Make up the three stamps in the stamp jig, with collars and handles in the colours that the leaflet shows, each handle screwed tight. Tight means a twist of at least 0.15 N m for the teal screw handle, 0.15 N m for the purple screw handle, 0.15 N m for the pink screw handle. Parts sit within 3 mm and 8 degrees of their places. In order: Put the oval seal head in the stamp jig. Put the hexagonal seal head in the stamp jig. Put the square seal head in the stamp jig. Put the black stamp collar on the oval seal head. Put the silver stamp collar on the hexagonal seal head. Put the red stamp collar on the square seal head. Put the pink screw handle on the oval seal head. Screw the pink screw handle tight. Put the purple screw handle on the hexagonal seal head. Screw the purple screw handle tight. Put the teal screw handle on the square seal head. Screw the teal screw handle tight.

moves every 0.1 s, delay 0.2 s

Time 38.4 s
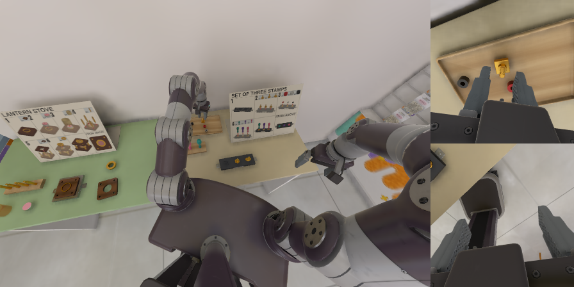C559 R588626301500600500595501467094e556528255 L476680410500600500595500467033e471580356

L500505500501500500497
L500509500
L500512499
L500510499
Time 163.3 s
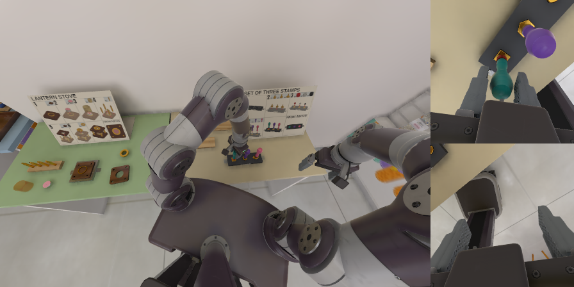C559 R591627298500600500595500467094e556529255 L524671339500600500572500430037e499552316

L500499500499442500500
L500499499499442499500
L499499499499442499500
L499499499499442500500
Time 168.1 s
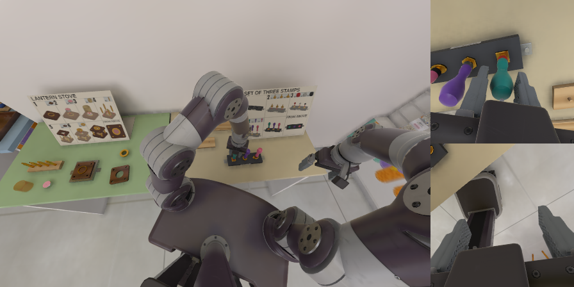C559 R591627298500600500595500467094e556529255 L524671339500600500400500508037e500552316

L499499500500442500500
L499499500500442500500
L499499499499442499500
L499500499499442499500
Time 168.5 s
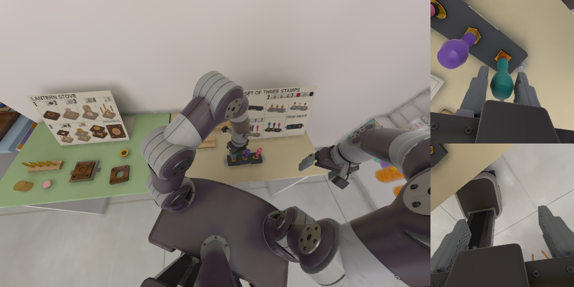C559 R591627298500600500595500467094e556529255 L524671340500600500431500428037e500552316

L499500499499442500500
L500499499499442500500
L500499500500442500500
L499500500499442500500
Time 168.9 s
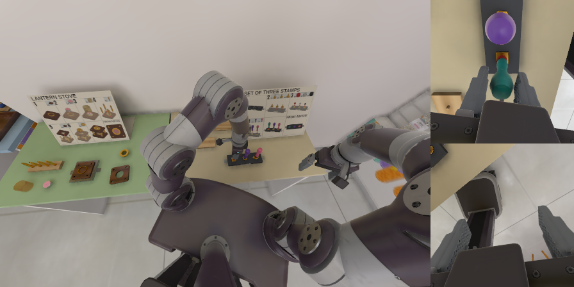C559 R591627298500600500595500467094e556529255 L524671339501600500502500400037e500552316

L499500499499442499500
L499499499500442500500
L499499499499442500500
L499499500499442499500
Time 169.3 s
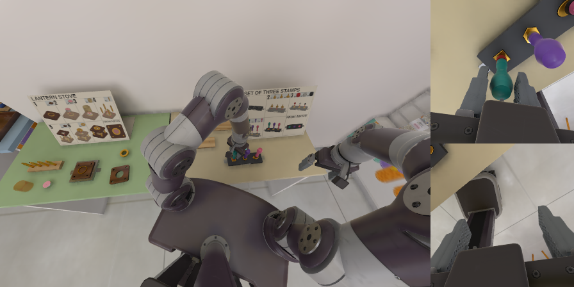C559 R591627298500600500595500467094e556529255 L524671339500600500585500448037e500552316

L499499500500442499500
L499499499500442500500
L500499499499442500500
L500500500499442499500
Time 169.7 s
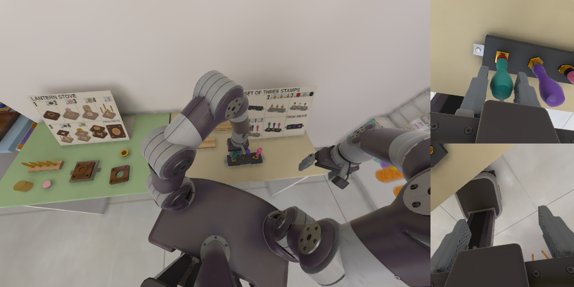C559 R591627298500600500595500467094e556529255 L524671339500600500597500523037e500552316

L499500500500442499500
L499499499500442500500
L499499499499442500500
L499499499499444499500
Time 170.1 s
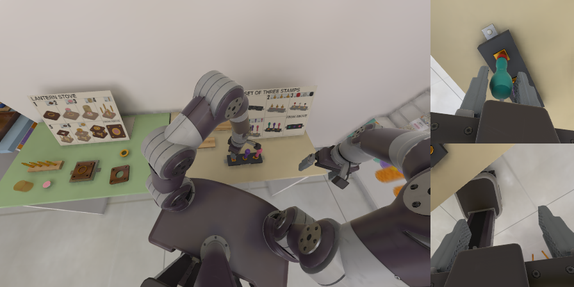C559 R591627298500600500595500467094e556529255 L524671339500600500533500594037e500552316

L499499500500454500500
L499500500500470500484
L500500499500495500500
L499499499501519500500
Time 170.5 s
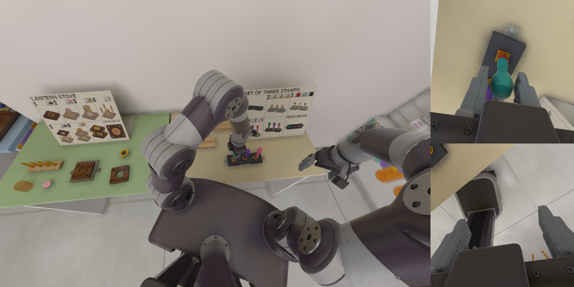C559 R591627298500600500595500467094e556529255 L524671339500600500464500593037e500552316

L499499499501540500500
L500499500500552500500
L500500500500556500493
L499500500501557500504
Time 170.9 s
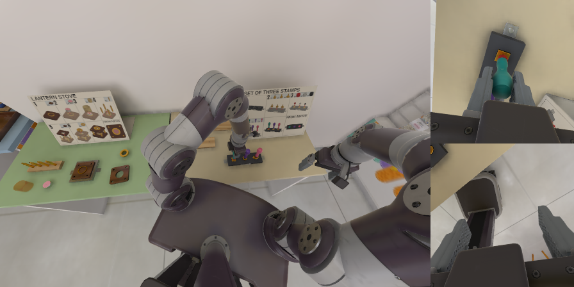C559 R591627298500600500595500467094e556529255 L524671339500600500496500600027e500552316

L499499500501557500500
L499499500501557500500
L499500500501557500500
L500500500501557500500
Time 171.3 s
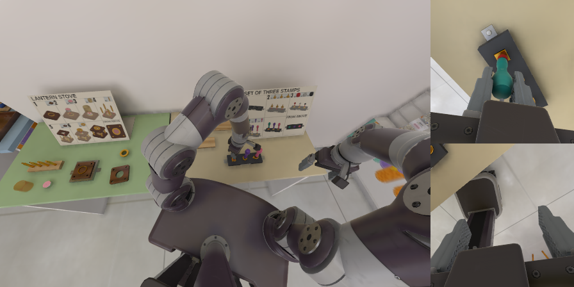C559 R591627298500600500595500467094e556529255 L524671339500600500574500568027e500552316

L500500500501557500500
L500499500501557500500
L500499499500557500500
L499500499500557500500
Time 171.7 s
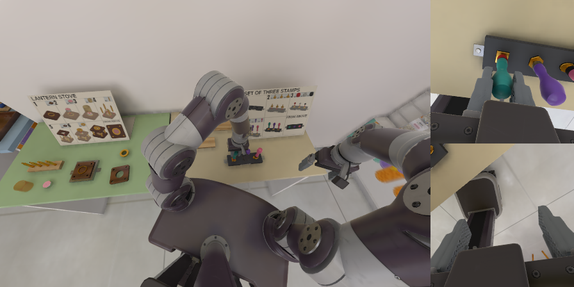C559 R591627298500600500595500467094e556529255 L524671340500600500599500487027e500552316

L499500499501557500500
L499499499501557500500
L499499500501557500500
L499500500501557500500
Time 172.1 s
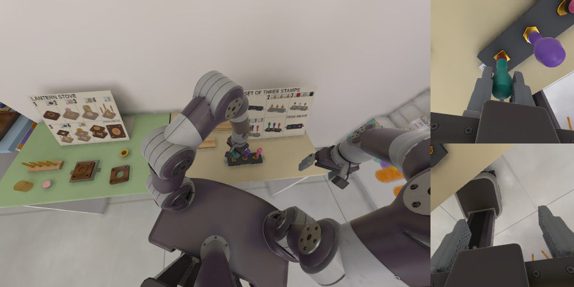C559 R591627298500600500595500467094e556529255 L524671339501600500553500415027e500552316

L499500500501557501500
L499500500501557501500
L500500500501557500500
L500500500501557500500
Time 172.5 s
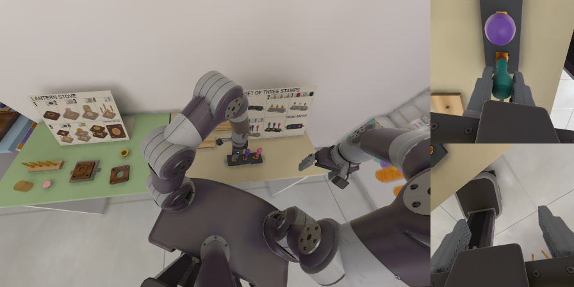C559 R591627299500600500595500467094e556529255 L524671339500600499469499405027e500553316

L499500500502557499500
L499500500502557499500
L500500500501557500500
L500500500500555500500
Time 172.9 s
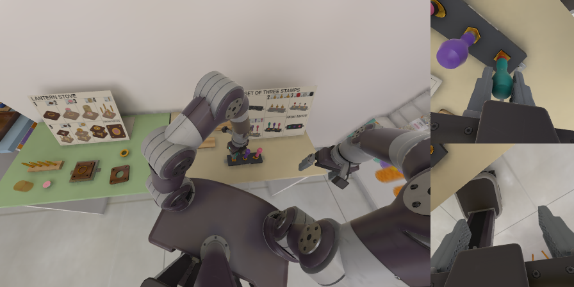C559 R591627298500600500595500467094e556529255 L524671339500600500412500453027e500553316

L500500500500547499500
L499499499501536500500
L499499499501525500500
L499499499500515500500
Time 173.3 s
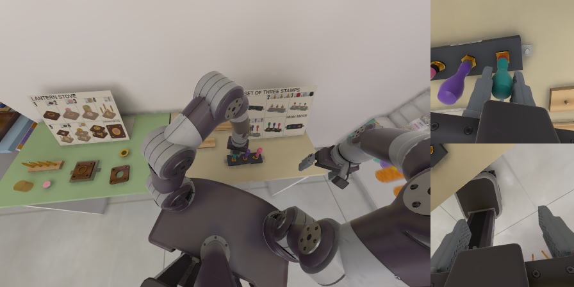C559 R591627298500600500595500467094e556529255 L524671340500600500405501530028e500553316

L499499500500507500500
L499499500500503500500
hold
hold
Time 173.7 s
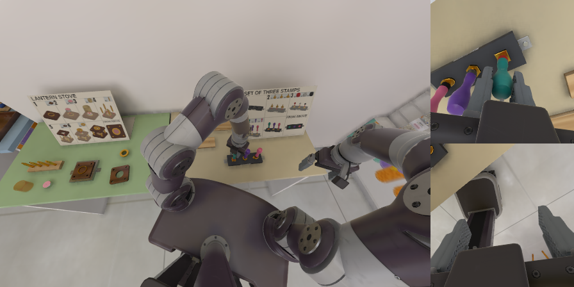C559 R591627298500600500595500467094e556529255 L524671339500600500415500553027e500553316

L499499499500501500514
L499499499500501500513
hold
hold
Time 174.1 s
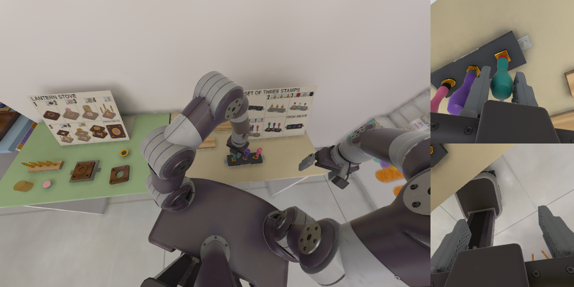C559 R591627298500600500595500467094e556529255 L524671339500600500416500554040e500553316

L499498500
L499492500
L499483500
L498470501500499500500
L497459505500497500508
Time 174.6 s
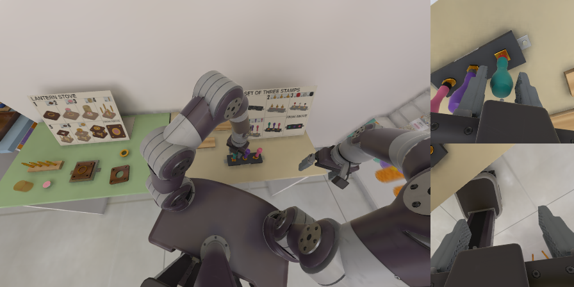C559 R591627298500600500595500467094e556529255 L524669339500600500416500554040e498550315

L492462517500492500500
L486472531500487500512
L482485543500484500500
L481495548500482501500
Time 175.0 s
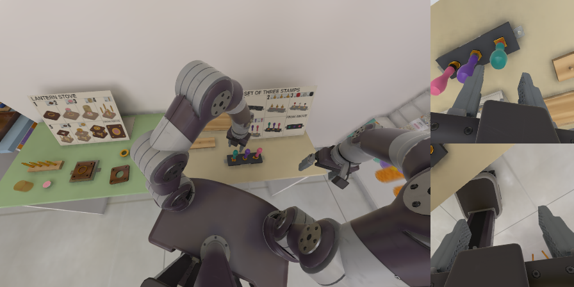C559 R591627299500600500595500467094e556529255 L521653345501600500411501547060e490543313

L482499543500483501500
L485499534500486500500
L489500523501491500500
L493500513501494501500
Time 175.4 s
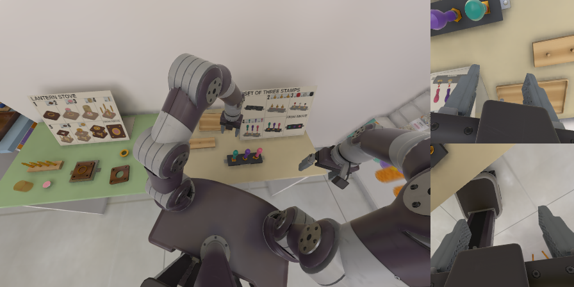C559 R591627298500600500595500467094e556529254 L514651362501600499403501526060e488545319

L497499506
hold
hold
hold
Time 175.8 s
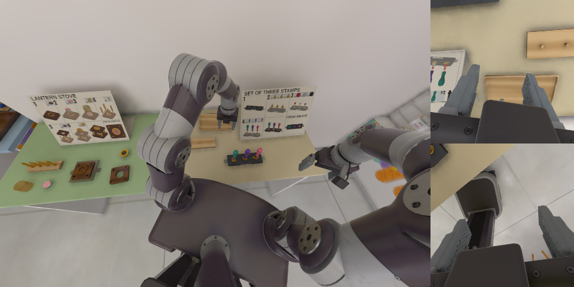C559 R591627298500600500595500467094e556529255 L511651369500600500401500516060e487547324

hold
hold
hold
hold
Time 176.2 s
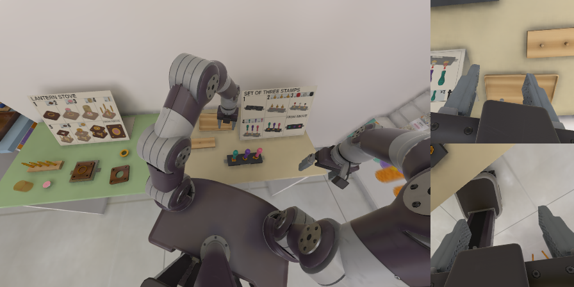C559 R591627298500600500595500467094e556529255 L511651369500600500401500516060e487547324

hold
hold
hold
hold
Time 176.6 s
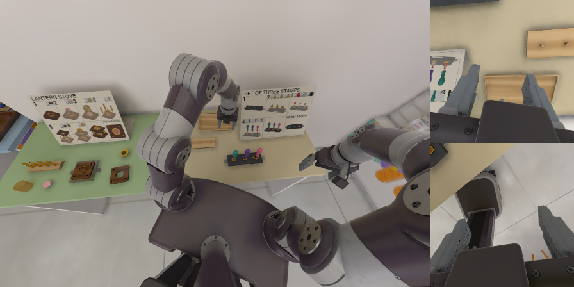C559 R591627298500600500595500467094e556529255 L511651369500600500401500516060e487547324

done
